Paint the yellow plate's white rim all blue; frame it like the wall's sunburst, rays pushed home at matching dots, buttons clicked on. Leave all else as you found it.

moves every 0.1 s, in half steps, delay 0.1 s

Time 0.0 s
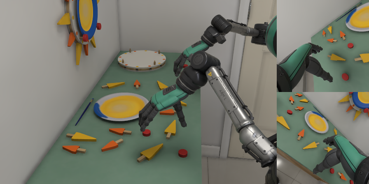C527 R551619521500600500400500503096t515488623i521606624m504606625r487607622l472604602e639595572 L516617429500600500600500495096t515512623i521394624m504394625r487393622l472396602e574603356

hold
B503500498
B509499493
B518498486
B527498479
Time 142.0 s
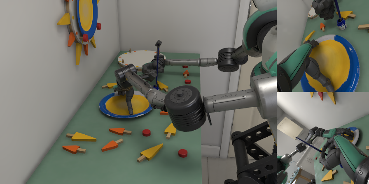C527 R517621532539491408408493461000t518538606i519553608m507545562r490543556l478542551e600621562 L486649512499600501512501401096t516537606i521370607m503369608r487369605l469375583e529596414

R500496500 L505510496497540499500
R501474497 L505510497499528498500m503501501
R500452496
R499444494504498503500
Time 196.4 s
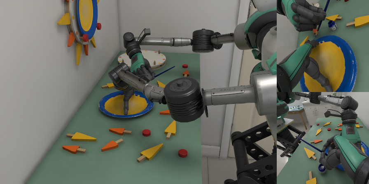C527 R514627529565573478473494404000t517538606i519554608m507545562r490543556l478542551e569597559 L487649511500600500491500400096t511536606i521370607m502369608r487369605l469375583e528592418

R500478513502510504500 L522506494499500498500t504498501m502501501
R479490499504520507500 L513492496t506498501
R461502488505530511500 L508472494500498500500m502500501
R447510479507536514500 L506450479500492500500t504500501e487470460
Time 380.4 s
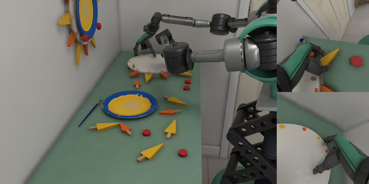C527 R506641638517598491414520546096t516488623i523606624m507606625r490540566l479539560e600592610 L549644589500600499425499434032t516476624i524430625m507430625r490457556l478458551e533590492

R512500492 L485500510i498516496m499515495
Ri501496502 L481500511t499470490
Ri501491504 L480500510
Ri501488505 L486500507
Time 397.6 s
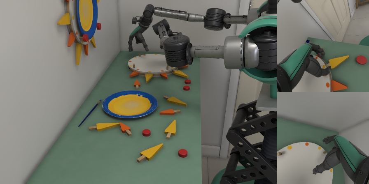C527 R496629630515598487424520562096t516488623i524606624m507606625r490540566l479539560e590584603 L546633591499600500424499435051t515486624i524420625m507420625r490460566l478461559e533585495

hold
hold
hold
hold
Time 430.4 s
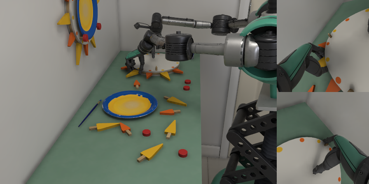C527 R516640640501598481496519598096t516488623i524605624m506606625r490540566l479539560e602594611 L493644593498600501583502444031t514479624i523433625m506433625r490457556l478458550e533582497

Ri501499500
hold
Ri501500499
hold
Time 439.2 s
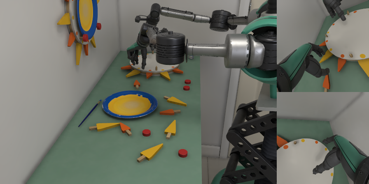C527 R506628633511598484441519578096t516488623i523602625m506606626r490540566l479539560e599588611 L499631579499600501552501415051t514487624i524420626m506420625r490460565l478461558e524575473

R477500476500458500500 L537502439499542498500
R477500476500458500500 L536500438499542498500
R477502476500458500500 L534500439499542498500
R478502477500460500500 L535502440497542499500
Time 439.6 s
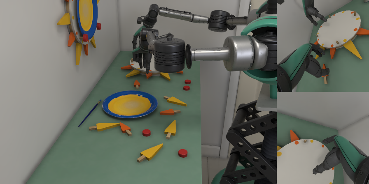C527 R501629629516598489421519558096t516488623i523602625m506606626r490540566l479539560e597588609 L506631567499600501526501403051t514487624i524420626m506420625r490460566l478461559e522576459

R476502478500460500500 L535504440497542499500
R479500479500460500500 L537502439499542498500
R481498480500464500500 L536502438499542498500e509506451
R485498483500472500500 L534502439497542499500e509504455
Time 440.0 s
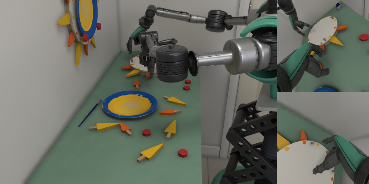C527 R497629625519598493408520533096t516488623i523602625m506606626r490540566l479539560e593587605 L513631555499600500497500400051t514487624i524420626m506420625r490460566l478461559e523578447

R490498489500482500500 L534502439497542499500e510504457
R495502494500488500500 L537506439497544499500e510510462
R496500497 L535502440499544498500e512504461
L535502440499542498500e512506465
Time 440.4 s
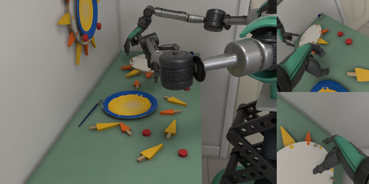C527 R494629622520598497404520519096t516488623i523602625m506606626r490540566l479539560e590585602 L520632543499600500468500405051t514487624i524420626m506420625r490460566l478461559e525579438

L534502439497542499500
L537502439497542499500
L535500440497540499500
L533502444497538499500
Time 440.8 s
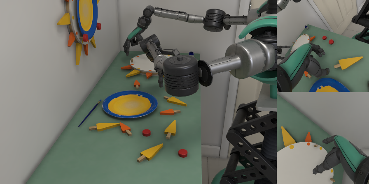C527 R494629622519598497404520518096t516488623i523602625m506606626r490540566l479539560e590585602 L527632531499600500442499419051t514487624i524420626m506420625r490460566l478461559e528580431

L527502455498532501500
L518500469500524500500
L513500480499514498500
L508500485497510499500
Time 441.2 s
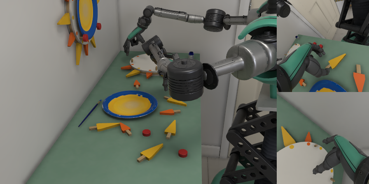C527 R494629622519598497404520518096t516488623i523602625m506606626r490540566l479539560e590585602 L532632521498600500425499434051t514487624i524420626m506420625r490460566l478461559e530581426

hold
hold
hold
hold
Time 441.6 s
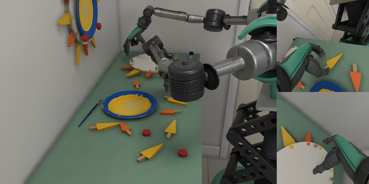C527 R494629622519598497404520518096t516488623i523602625m506606626r490540566l479539560e590585602 L533632519499600499422498437051t514487624i524420626m506420625r490460566l478461559e530581426

R500498500 L502500499
hold
hold
L500500500
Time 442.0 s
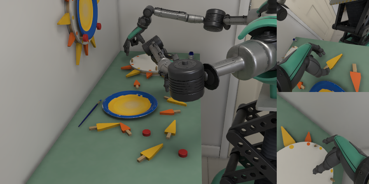C527 R494629622519598497404520518096t516488623i523603625m506606626r490540566l479539560e590585602 L533632519499600499422498437051t514487624i524420626m506420625r490460566l478461559e530581426

L500504500
L498526501
L498550501e500510504
L497558499
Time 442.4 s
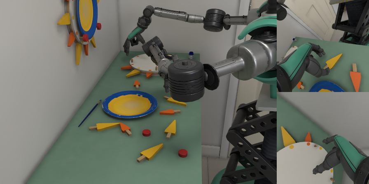C527 R494629622519598497404520518096t516488623i523603625m506606626r490540566l479539560e590585602 L533634519499600499422498437051t514487624i524420626m506420625r490460566l478461559e530582426

L497548499
L499538498
L500528500
L500516500500502500500
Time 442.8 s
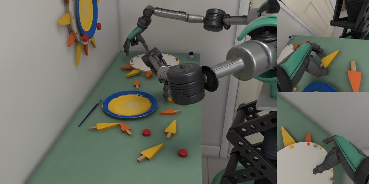C527 R494629622519598497404520518096t516488623i523603625m506606626r490540566l479539560e590585602 L533644519499600499422498437051t514487624i524420626m506420625r490460566l478461559e530584427

hold
hold
hold
hold
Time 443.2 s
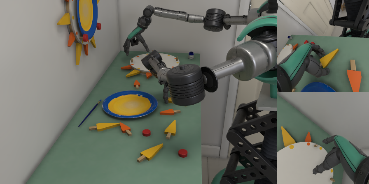C527 R494629622519598497404520518096t516488623i523603625m506606626r490540566l479539560e590584602 L533646519499600499422499438051t514487624i524421626m506421625r490460566l478461559e530585427

hold
Lm501499500
hold
hold
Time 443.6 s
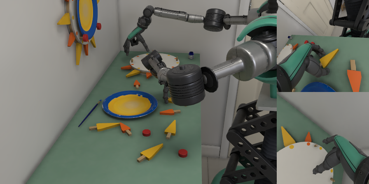C527 R494629622519598497404520518096t516488623i523603625m506606626r490540566l479539560e590585602 L533646519499600499422499438051t514487624i524421626m506421625r490460566l478461559e530585427

Lm500499500
Li499499499
hold
hold
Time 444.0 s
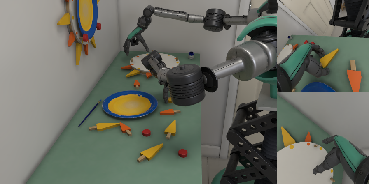C527 R494629622519598497404520518096t516488623i523603625m506606626r490540566l479539560e590585602 L533646519499600499422499438051t514487624i524420625m507420625r490460566l478461559e530585427

hold
Li501500501
Lm500499501
hold
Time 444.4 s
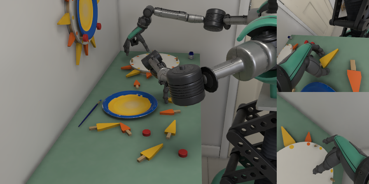C527 R494629622519598497404520518096t516488623i523603625m506606626r490540566l479539560e590585602 L533646519499600499422499438052t514487624i523420625m507420625r490460566l478461559e530585427

Li500501500m499499501
hold
hold
hold
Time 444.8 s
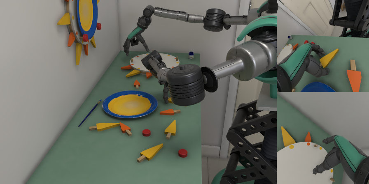C527 R494629622519598497404520518096t516488623i523603625m506606626r490540566l479539560e590585602 L533646519499600499422499438051t514487624i524420625m506420625r490460566l478461559e530585427

hold
hold
hold
hold
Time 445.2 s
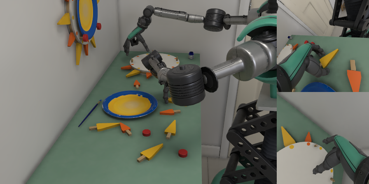C527 R494629622519598497404520518096t516488623i523603625m506606626r490540566l479539560e590585602 L533646519499600499422499438051t514487624i524420625m506420625r490460566l478461559e530585427

hold
Lm500499501
hold
hold
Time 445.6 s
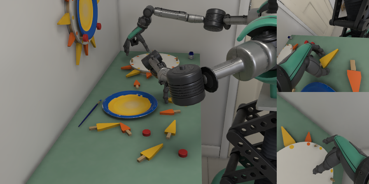C527 R494629622519598497404520518096t516488623i523603625m506606626r490540566l479539560e590585602 L533646519499600499422499438051t514487624i524420625m506420625r490460566l478461559e530585427

hold
hold
hold
Lm501498500
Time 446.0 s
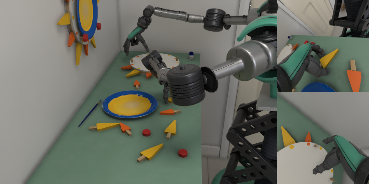C527 R494629622519598497404520518096t516488623i523603625m506606626r490540566l479539560e590585602 L533646519499600499422499438051t514487624i524421625m506420625r490460566l478461559e530585427

Ri500503499
hold
hold
hold
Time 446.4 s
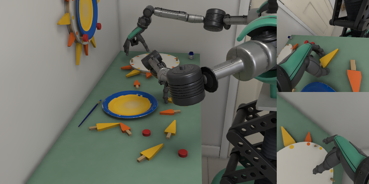C527 R494629622519598497404520518096t516488623i523605625m506606626r490540566l479539560e590585602 L533646519499600499422499438051t514487624i524420625m507420625r490460566l478461559e530585427

hold
Lm500499501
hold
hold
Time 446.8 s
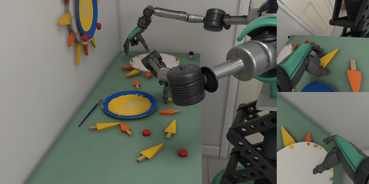C527 R494629622519598497404520518096t516488623i523606624m506606626r490540566l479539560e590584602 L533646519499600499422499438051t514487624i524420625m507420625r490460566l478461559e530585427

hold
hold
Lt501495500i500504500m500504500
L500502500500500500500t501490500i500510500m500510500
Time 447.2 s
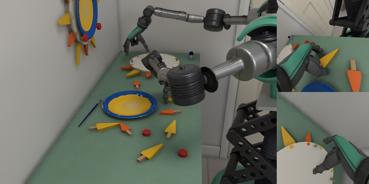C527 R494629622519598497404520518096t516488623i523606624m506606626r490540566l479539560e590585602 L533646519499600499422499438051t514487624i524421625m507420625r490460566l478461559e530585427

Lt500488500i500512500m500512500
Lt500489500i500512500m500512500
Lt500501500i500505500m500502500
Lt501498499i500501499m499501499
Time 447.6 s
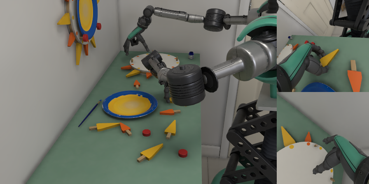C527 R494629622519598497404520518096t516488623i523606624m506606626r490540566l479539560e590584602 L533646520499600500422499438034t515478625i524430626m507429626r490460566l478461559e530585427

R500500500 L499504498t501493498i499501499m499503498r500500498l501500499
Lt501487497i499504498m499505498r500500497l501500497
R501502502 L500498500i499505499m500505499
R501518506500504500500 L502474504500496500500m500506499r500500497
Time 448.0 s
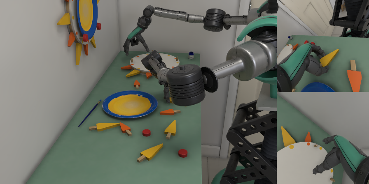C527 R494629622519598497404520518096t516488623i523606624m506606626r490540566l479539560e590585602 L533646520500600500422499438033t515478624i524430625m506429625r490460565l479461558e530585427

R503538510500506500500 L506448517501492502500i500506499r500500497l501499498
R504552507 L519452553501488502500l501499498
R504552503 L532474589498484501500r500500497l500499498e472494565
R506540499 L538492610499482498500e469498587
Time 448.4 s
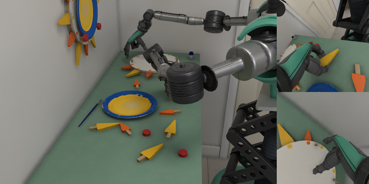C527 R495635624519598496404520521096t516488623i523606624m506606626r490540566l479539560e590587601 L534639524499600500425499434032t515477624i524430625m506429625r490460561l479460555e529584429

R511524499 L540496614500482500500i499505499r500499497l500500498e473498591
R509508500 L542498613502482499500e480500595
R505502497 L544498612501482502500m500506498r500499498l500499498
L540496614503482501500
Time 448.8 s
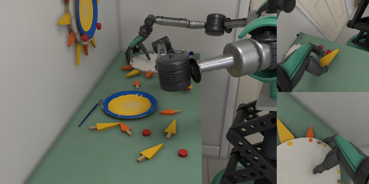C527 R496641624519598496404520521096t516488623i523606624m506606626r490540566l479539560e592591603 L542638546499600498433498426033t515477624i524430625m506429625r490459558l479460553e524583447

L540498614503482501500r500499498
L540498614502482499500e507494606
L542498613500482500500e514490607
L540496614501482502500t500490498r499499499l500499499e523490607
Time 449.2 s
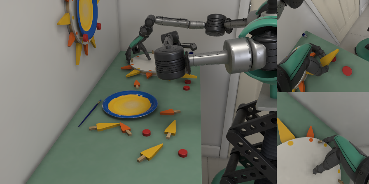C527 R496641623519598496404520521096t516488623i523606624m506606626r490540566l479539560e592591603 L550638568499600498443498418032t515477624i524430625m506430625r490458556l478459552e523583468

L542500613501482502500e531496605
L540498614503482501500e539494603
L539500612502482499500e549496601
L532504602503484501500e553500590
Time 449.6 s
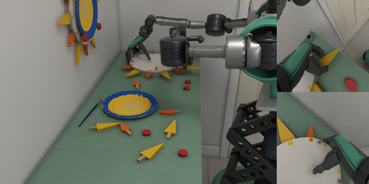C527 R496641623519598496404520521096t516488623i523606624m506606626r490540566l479539560e592591603 L559638591499600498453498412033t515477624i524430625m506430625r490458556l478458551e529582489

L524514586503486501500e552506575
L505526555e536516547
L489532528e522526523
L486528507500498500500e507526505
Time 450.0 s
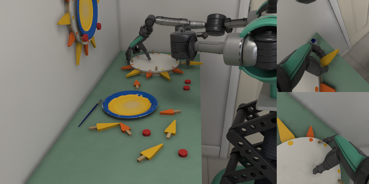C527 R496641623519598496404520521096t516488623i523606624m506606626r490540566l479539560e592591603 L564640608500600498461498408033t515477624i524430625m506430625r490458556l478458551e539583505

hold
hold
L502496499501500502500
L502498499
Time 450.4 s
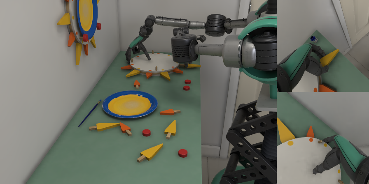C527 R496641623519598496404520521096t516488623i523606624m506606626r490540566l479539560e592591603 L562643609500600498462498408033t515477624i524430625m506430625r490458556l478458551e540586505

L500500500
hold
hold
R500500500
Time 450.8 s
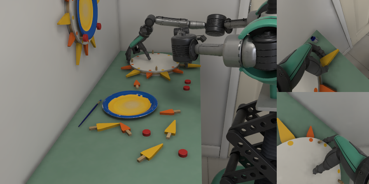C527 R496641623519598496404520521096t516488623i523606624m506606626r490540566l479539560e592591603 L562643609499600499462498408033t515477624i524430625m506430625r490458556l478458551e540586505

hold
R499500498
hold
hold
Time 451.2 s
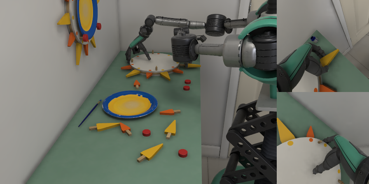C527 R496641623519598496404520521096t516488623i523606624m506606626r490540566l479539560e592591603 L562643609499600499462498408033t515477624i524430625m506430625r490458556l478458551e540586505

hold
hold
hold
hold
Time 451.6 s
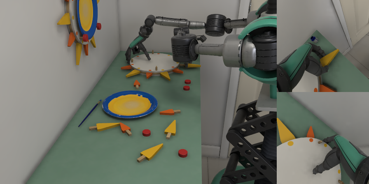C527 R496641623519598496404520521096t516488623i523606624m506606626r490540566l479539560e592591603 L562643609499600499462498408033t515477624i524430625m506430625r490458556l478458551e540586505

hold
hold
hold
hold
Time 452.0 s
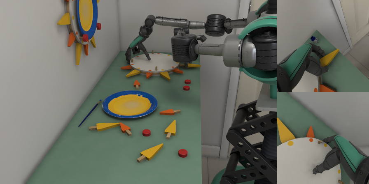C527 R496641623519598496404520521096t516488623i523606624m506606626r490540566l479539560e592591603 L562643609499600499462498408033t515477624i524430625m506430625r490458556l478458551e540586505

hold
hold
hold
hold
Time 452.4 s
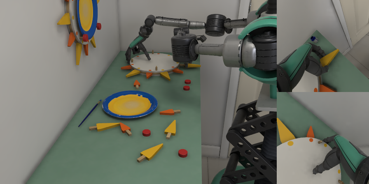C527 R496641623519598496404520521096t516488623i523606624m506606626r490540566l479539560e592591603 L562643609499600499462498408033t515477624i524430625m506430625r490458556l478458551e540586505

hold
L504498500t501488498i499506499m500507498r500499500
L508500498t501487498i499507499
L505500502503498501500
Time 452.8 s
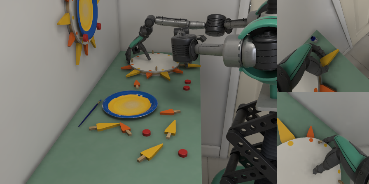C527 R496641623519598496404520521096t516488623i523606624m506606626r490540566l479539560e592591603 L562643609499600499462498408032t515477624i524430625m506430625r490457556l478458551e540586505

L499500503504496503500m500507497
L495500503
L494500501
L492500502
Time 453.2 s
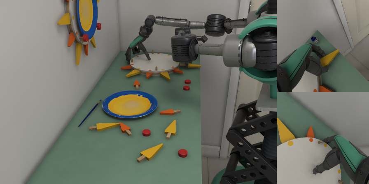C527 R496641623519598496404520521096t516488623i523606624m506606626r490540566l479539560e592591603 L562644610498600500464499407032t515478624i523431625m507430625r490457556l478458551e540586505

L492500502
hold
hold
R500500500
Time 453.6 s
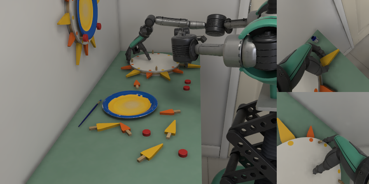C527 R496641623519598496404520521096t516488623i523606624m506606626r490540566l479539560e592591603 L562644610498600500463499407032t516478624i524431625m507430625r490457556l478458551e540586505

hold
hold
Lt498487497m500506498
hold
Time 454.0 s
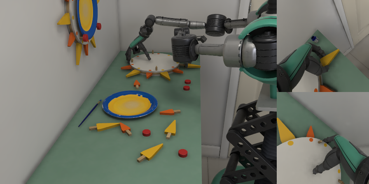C527 R496641623519598496404520521096t516488623i523606624m506606626r490540566l479539560e592591603 L562644610498600500463499407032t516477624i524431625m507430625r490457556l478458551e540586505

hold
hold
L494498501
hold
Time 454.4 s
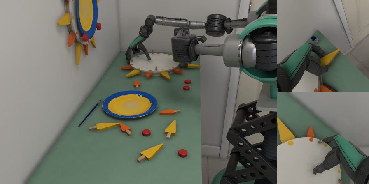C527 R496641623519598496404520521096t516488623i523606624m506606626r490540566l479539560e592591603 L562644610498600500463499407032t516477624i524431625m507430625r490457556l478458551e540586505

hold
hold
hold
hold
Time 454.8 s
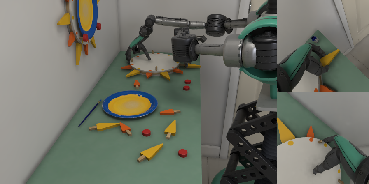C527 R496641623519598496404520521096t516488623i523606624m506606626r490540566l479539560e592591603 L562644610498600500463499407032t516477624i524431625m507430625r490457556l478458551e540586505

hold
hold
R504500498 L493498499t498478494i499510497m499510497
R510500497 L489498501t499471490i498514495m499514495
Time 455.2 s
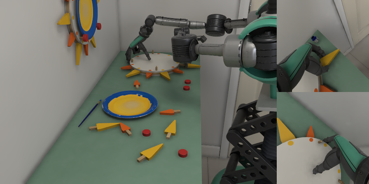C527 R496641623519598496404520521096t516488623i523606624m506606626r490540566l479539560e592591603 L562644610498600500463499407032t516477624i524431625m507430625r490457556l478458551e540586505

R514500497e518502518 L481500503t500470490i498515496
R513500498 L473502504t500470490i498516496m499516495
R508500498i500497501 Lt498470490i498517496
R506504499499502498500i500494502 L479500502i498518495
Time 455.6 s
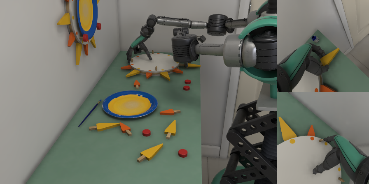C527 R498641623519598496404519521096t516488623i524611622m507610625r490540566l479539560e595592605 L560644610499600500463499407031t518476624i524430625m507430625r490457556l478458551e541586506

Ri500493503m500495501
Ri500493502m500495500 Lt504472490i497523493m499510496
Ri500493502
Ri500492503m500494501
